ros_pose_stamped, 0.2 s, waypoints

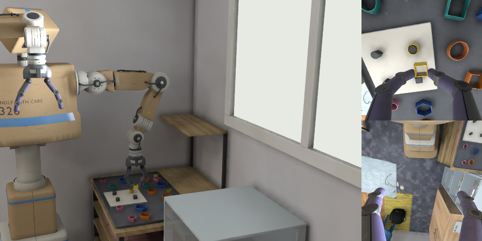R 284 25 513, 0 0 -100, 0 100 0, 126, tips 0 -74 146, 0 74 147. L 25 467 64, 0 0 -100, 20 98 0, 18, tips 0 17 145, 0 -18 146. Base. Camera 1780 -155 781, -88 43 -21, 43 90 1
right_pose: {position: {x: 0.2835, y: 0.0249, z: 0.5131}, orientation: {x: 0.000, y: -1.000, z: 0.001, w: 0.001}}
right_gripper: {position: 0.1261}
right_thumb: {thumb_x: 0.0000, thumb_y: -0.0744, thumb_z: 0.1461}
right_index: {index_x: 0.0000, index_y: 0.0736, index_z: 0.1467}
left_pose: {position: {x: 0.0252, y: 0.4670, z: 0.0639}, orientation: {x: 0.099, y: 0.995, z: 0.000, w: 0.000}}
left_gripper: {position: 0.0183}
left_thumb: {thumb_x: 0.0000, thumb_y: 0.0172, thumb_z: 0.1454}
left_index: {index_x: 0.0000, index_y: -0.0177, index_z: 0.1464}
base: {forward: 0.0000, left: 0.0000, turn_left: 0.000}

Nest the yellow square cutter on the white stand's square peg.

right_pose: {position: {x: 0.2835, y: 0.0248, z: 0.5131}, orientation: {x: 0.000, y: -1.000, z: 0.001, w: 0.001}}
left_pose: {position: {x: 0.0573, y: 0.4537, z: 0.0569}, orientation: {x: 0.059, y: 0.998, z: 0.001, w: -0.001}}
left_gripper: {position: 0.0034}
left_thumb: {thumb_x: 0.0000, thumb_y: 0.0092, thumb_z: 0.1424}
left_index: {index_x: 0.0000, index_y: -0.0048, index_z: 0.1421}
base: {forward: 0.0000, left: 0.0002, turn_left: 0.000}
